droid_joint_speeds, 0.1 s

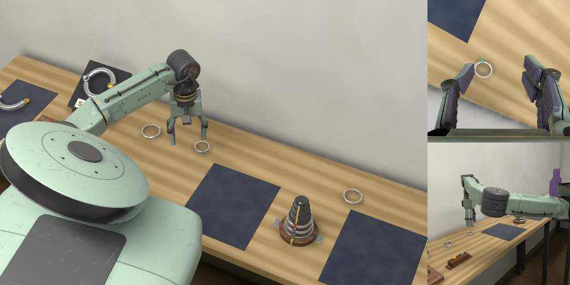R joints -54 100 81 92 -101 -99 -62, 756 63 919, 0 -1 -100, -37 93 0, 74. Torso joints 618. Base. Camera -472 -446 2246, 66 23 -72, 31 -95 -2

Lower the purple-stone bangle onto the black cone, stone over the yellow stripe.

[-0.06, -0.10, 0.12, -0.55, 0.17, 0.03, 0.64, 0.39, 0.002, 0.000, 0.000, 0.00]
